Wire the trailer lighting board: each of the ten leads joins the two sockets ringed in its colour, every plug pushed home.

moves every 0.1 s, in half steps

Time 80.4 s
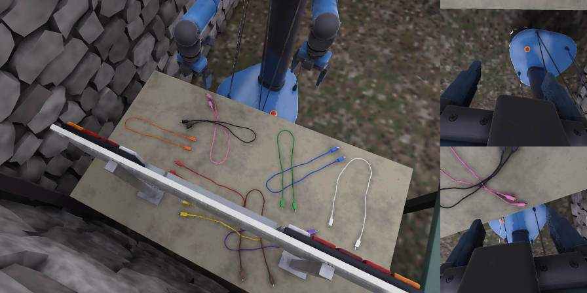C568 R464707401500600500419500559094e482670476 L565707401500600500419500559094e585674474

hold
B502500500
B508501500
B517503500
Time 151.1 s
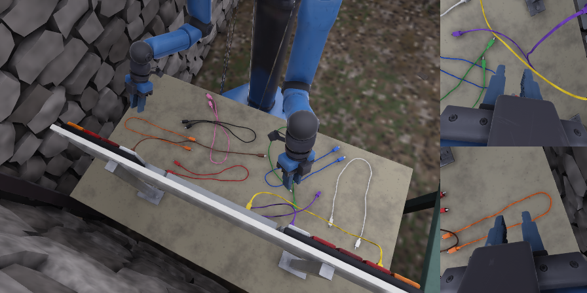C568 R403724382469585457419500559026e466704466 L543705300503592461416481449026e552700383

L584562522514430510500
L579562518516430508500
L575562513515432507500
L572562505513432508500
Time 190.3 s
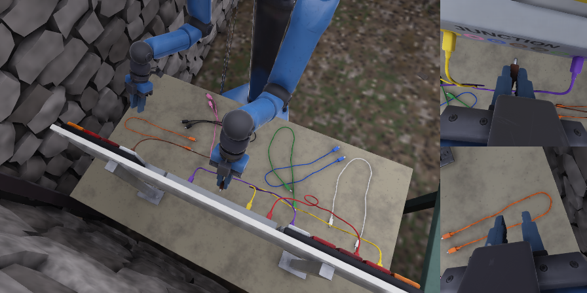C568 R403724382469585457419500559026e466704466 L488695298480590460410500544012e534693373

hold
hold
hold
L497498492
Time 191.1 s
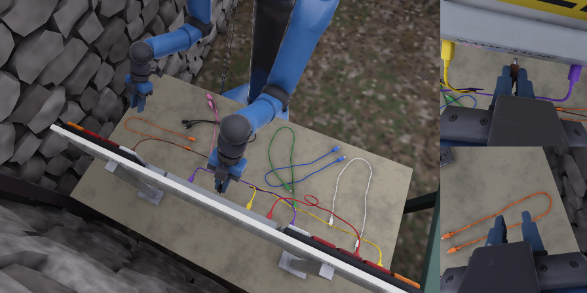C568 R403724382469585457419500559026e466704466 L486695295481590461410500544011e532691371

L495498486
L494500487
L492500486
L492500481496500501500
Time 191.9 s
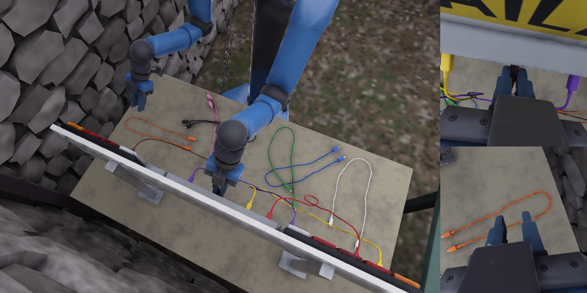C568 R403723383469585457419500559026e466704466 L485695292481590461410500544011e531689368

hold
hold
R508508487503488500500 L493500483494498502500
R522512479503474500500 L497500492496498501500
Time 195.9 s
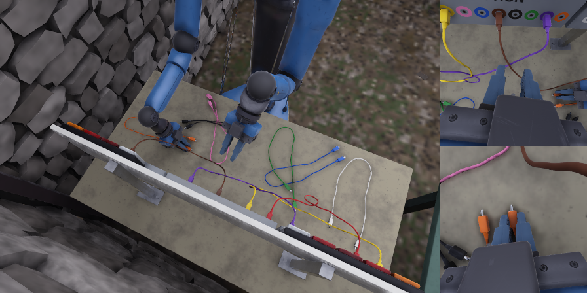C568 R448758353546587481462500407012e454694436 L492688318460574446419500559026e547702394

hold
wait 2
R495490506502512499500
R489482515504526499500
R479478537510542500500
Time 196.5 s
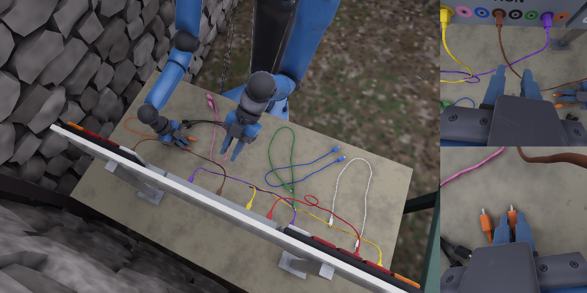C568 R447756354544587478454501411012e455696439 L492688318460574446419500559026e547702394

R472480561517556503500
R473488576522562504500
R472494578525566504500
R465490559523568506500
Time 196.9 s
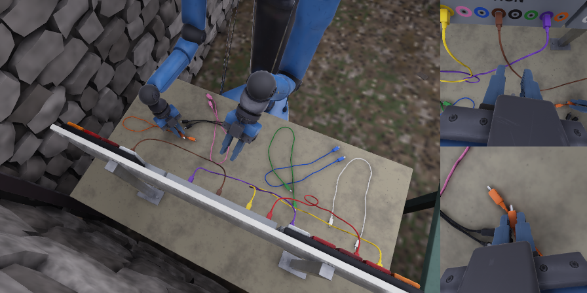C568 R440753370530592474419511442012e461702455 L492688318460574446419500559026e547702394

R457474533519566506500
R449442497509560506500
R444410466500552507500
R444394451493544507500
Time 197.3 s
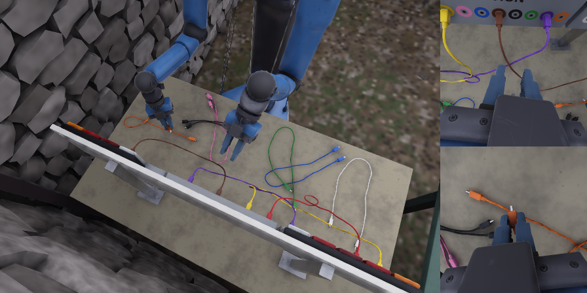C568 R430741370513595471402509485012e461702455 L492688318460574446419500559026e547702394

R449392448490538507500
R452392446490534507500
R451392444489534508500
R451394444487534509500
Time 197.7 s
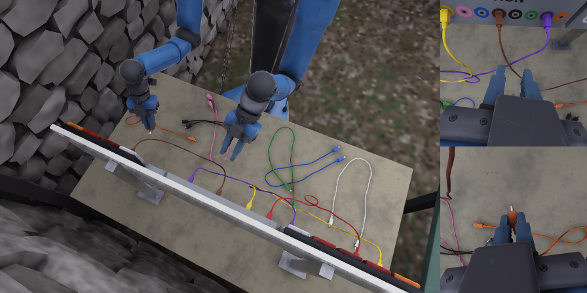C568 R420720360501593463400504509012e454698443 L492688318460574446419500559026e547702394

R451394441487534509500
R452402436487534509500
R453418433487534506500
R462454443491526504500
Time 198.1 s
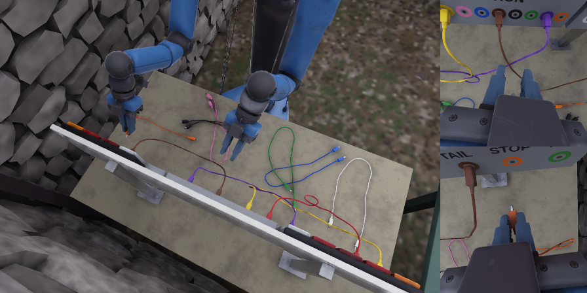C568 R408696345483588456407500537012e448690429 L492688318460574446419500559026e547702394

R476488458495514503500
R489504478
R497500495498502501500
R501500502
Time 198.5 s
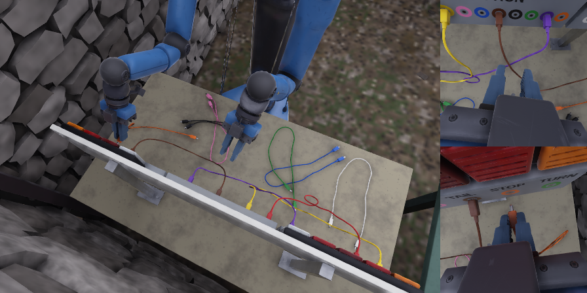C568 R404695339478587455410500544012e447687425 L492688318461574446419500559026e547702394

hold
hold
hold
hold
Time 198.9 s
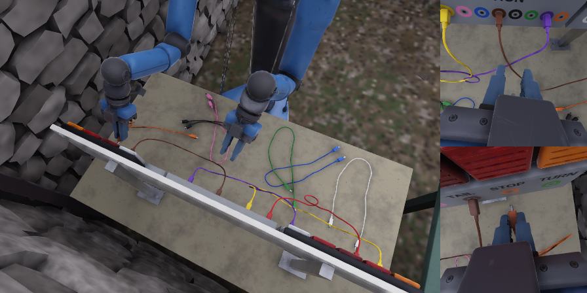C568 R405695339478587455410500544012e447687426 L492688318460574446419500559026e547702394

hold
R494500495
R489500488
R490500485
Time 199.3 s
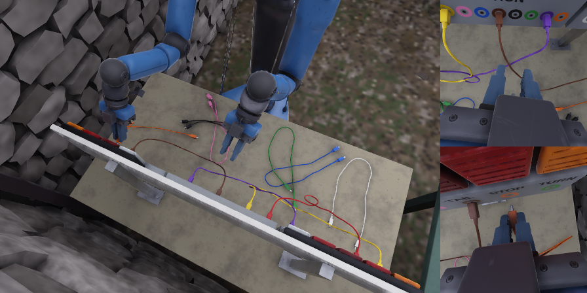C568 R404695338478587455410500544012e447686425 L492688318460574446419500559026e547702394

R491500484
R494498485
R495498486
R494500487
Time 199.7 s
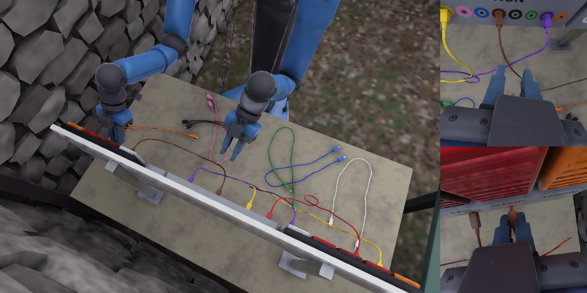C568 R402695334478587455410500544012e446684422 L492688318460574446419500559026e547702394

R492498486
R490500482498500501500
R489502478497500502500
R488502476495500503500
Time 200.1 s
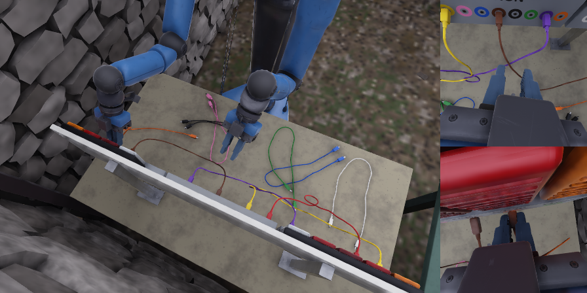C568 R401695333478587456410500544012e445683421 L492688318460574446419500559026e547702394

R487502475
R487502475494500502500
hold
hold
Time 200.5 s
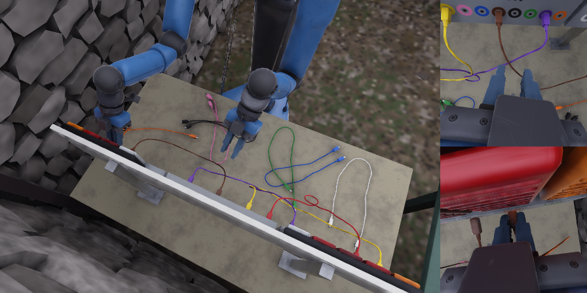C568 R401695333478587456410500544012e445682420 L492687319460574446419500559026e547702394

R492500486497500502500 L509506481
R497500495498500501500 L527506469
R499500498 L553504453
R503500500 L568502447
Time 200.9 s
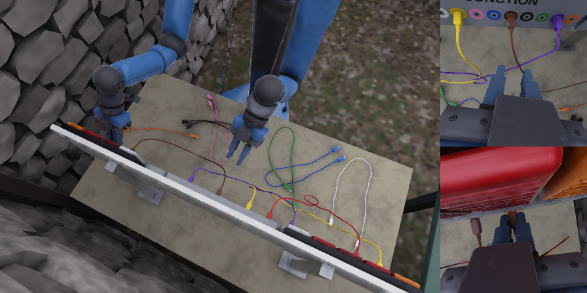C568 R401695333478587456410500544012e445683421 L498688313460574446419500559026e549702393

R502500499 L561500457
R499500496500498500510 L541498471
R499500496500498500508 L520498486
hold
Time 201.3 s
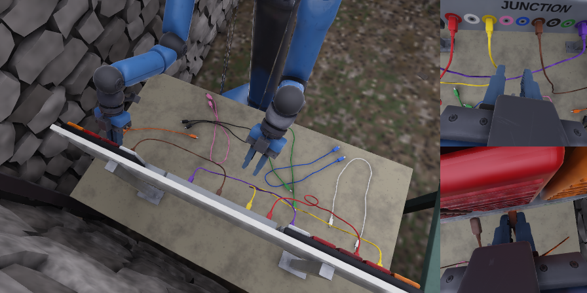C568 R401695332478587456410500544016e445683421 L508688306460574446419500559026e551702390

hold
hold
hold
L501500502
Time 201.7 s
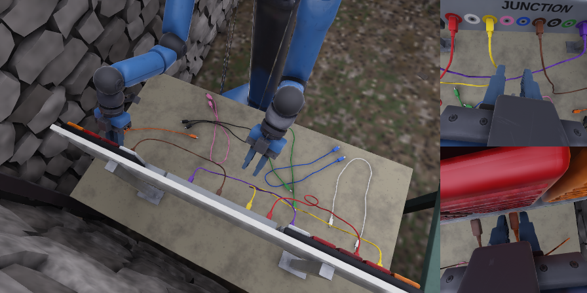C568 R401695332478587455410500544020e445683421 L508688306460574446419500559026e551702390

hold
hold
hold
R500496500
R503484508
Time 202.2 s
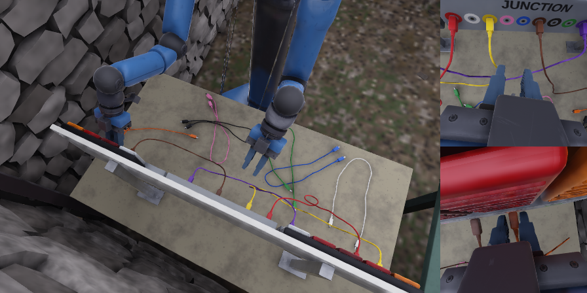C568 R401695332478587455410500544020e445683421 L508688306460574446419500559026e551702390

R510470518500496500507
R530466540501480502500
R551474562501462502500
R568506569501448502500
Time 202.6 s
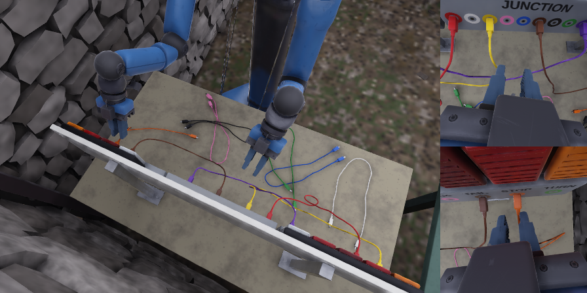C568 R407689340484587453405499530024e446686425 L508688306460574446419500559026e551702390

R578540570504438502500
R579564564504436502500
R575578557503436500500
R568588552503438500500
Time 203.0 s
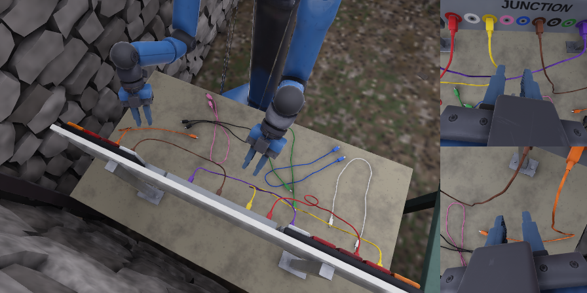C568 R424701354505588452401497484027e452696440 L508688306460574446419500559026e551702390

R565592547502440499500
R562596542503440498500
R560598536502440499500
R558600530500440497500
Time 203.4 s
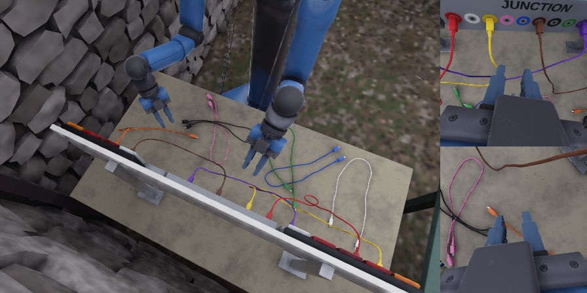C568 R437722363526588460419498442027e458701451 L508688306460574446419500559026e551702390

R556602524500442497500
R555598515499442496500
R550590509499446496500
R536566502499460498500
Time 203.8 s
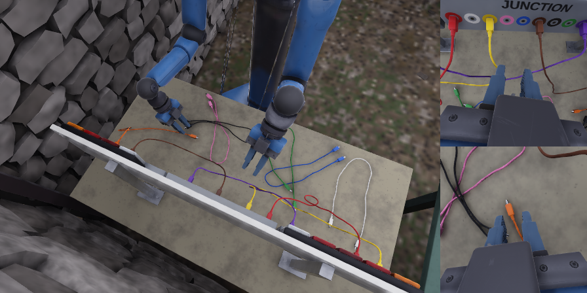C568 R449744367543587476451500413027e460701452 L508688306460574446419500559026e551702390

R522540499500474500500
R510518500500488500500
hold
hold
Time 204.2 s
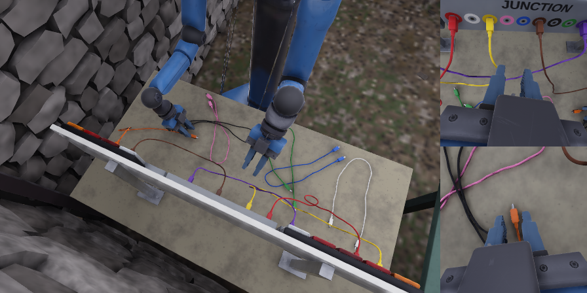C568 R452749367546587481462500408027e460701450 L508688306460574446419500559026e551702390

hold
R502508499500500500500
R505518497500498500500
R505528497
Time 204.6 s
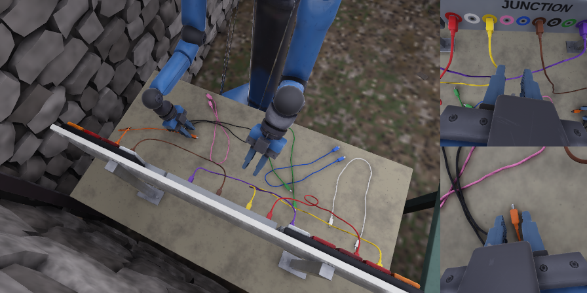C568 R453751367546587481462500407027e460701450 L508688306460574446419500559026e551702390

R503532498
R503528500
R501522502500500500474
R500512500
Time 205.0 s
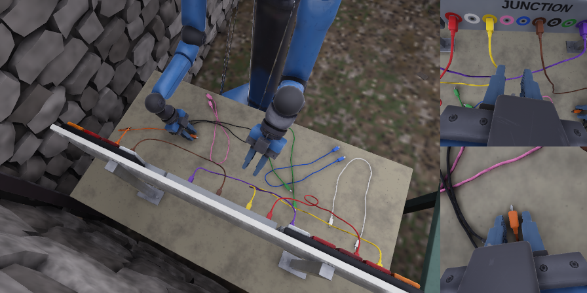C568 R454758367547587482463500407027e460701450 L508688306460574446419500559026e551702390

hold
hold
hold
hold
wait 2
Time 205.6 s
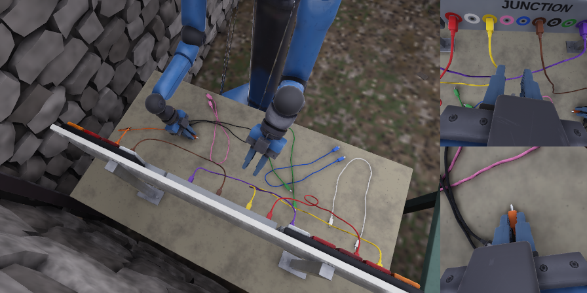C568 R453758367546587482463500407012e460700450 L508688306460574446419500559026e551702390

R502486503500508500500
R506468505500518500500
R512440506502534499500
R517414500504550499500
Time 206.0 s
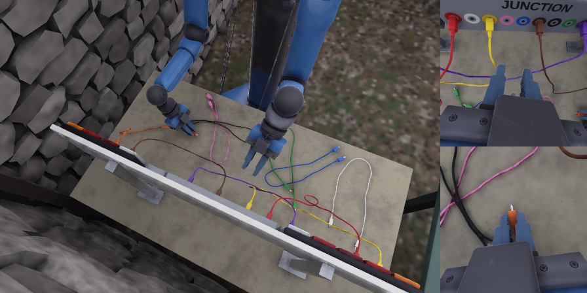C568 R455748367542587474445501416012e462702455 L508688306460574446419500559026e551702390

R519400482504556499500
R518398460504558499500
R513404439504558499500
R509412425503556498500
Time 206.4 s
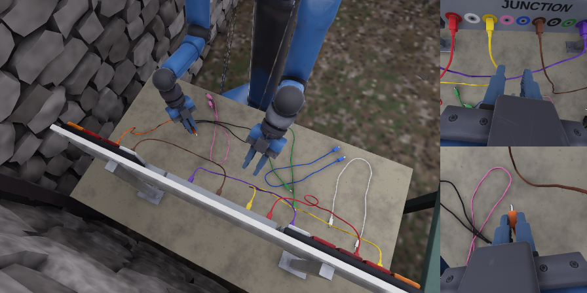C568 R458727358527588461415503448012e465702454 L508688306460574446419500559026e551702390

R505420416503554498500
R504426412502554499500
R502428408500554500500
R502430408499554498500
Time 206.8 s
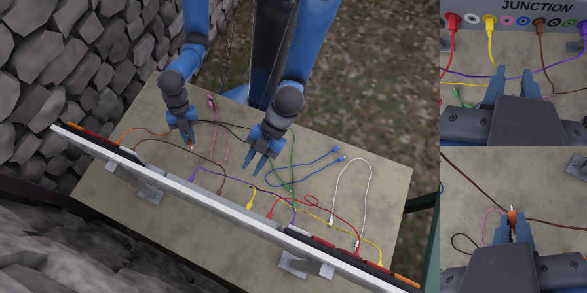C568 R459713340513588455402504481012e464697437 L508688306461574446419500559026e551702390

R503430407500556500500
R504432409498556501500
R503440414496558505500
R503452424497554507500
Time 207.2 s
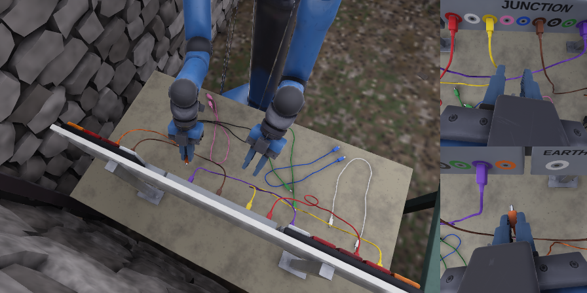C568 R460697318488588454404503529012e468685418 L508688306461574446419500559026e551702390

R501472446497540507500
R497492468496524505500
R496502488498512504500
R496500498
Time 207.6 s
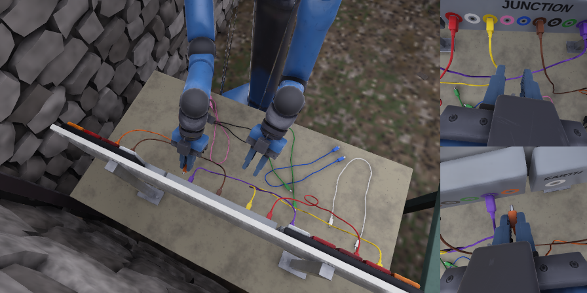C568 R460695312478587455410500544012e472679410 L508688306460574446419500559026e551702390

R498500501
hold
hold
hold
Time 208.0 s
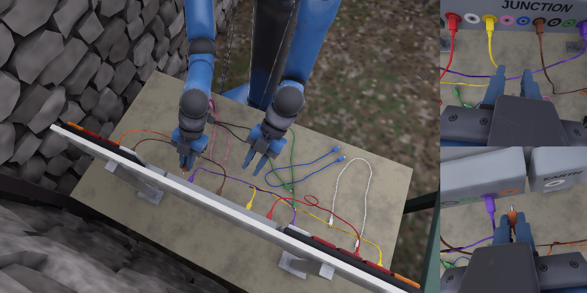C568 R459695312478587455410500544012e472679410 L508688306460574446419500559026e551702390

hold
hold
hold
hold
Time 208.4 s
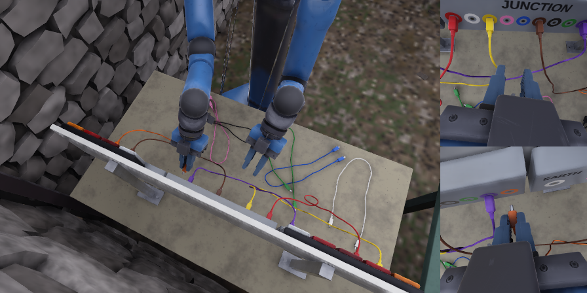C568 R459695312478587455410500544012e472679410 L508688306460574446419500559026e551702390

R495500493
R491500487
R491498484
R491498484
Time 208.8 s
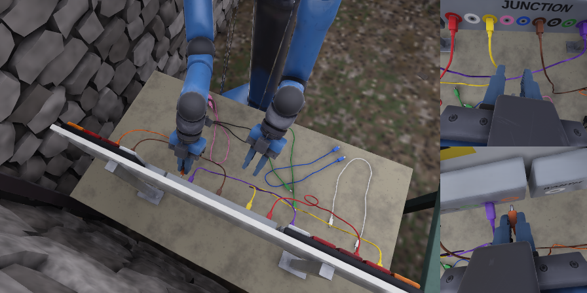C568 R458695310478587455410500544012e471677409 L508688306460574446419500559026e551702390

R492500486
R494498487
R495498486
R494498485498500501500
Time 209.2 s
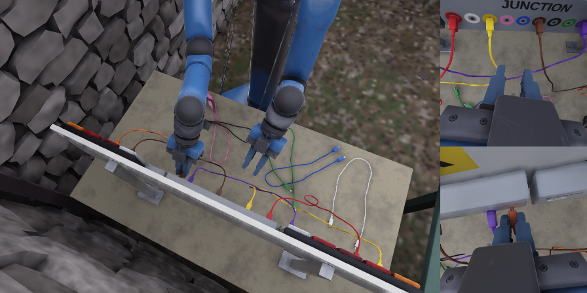C568 R457695307478587456410500544012e470675407 L508688307460574446419500559026e551702390

R490500482496500501500
R488502479494500502500
R488502476
R487502475495500503500
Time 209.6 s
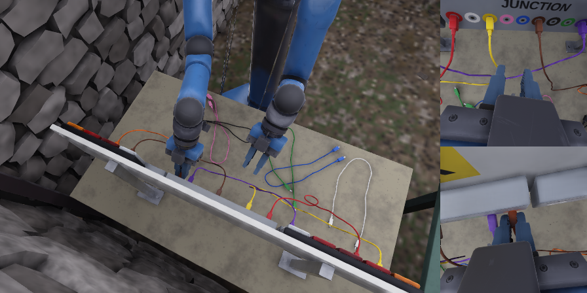C568 R456695306478587455410500544012e470674406 L508688307460574446419500559026e551702390

hold
hold
hold
R492500486496500501500 L507520500503494498500
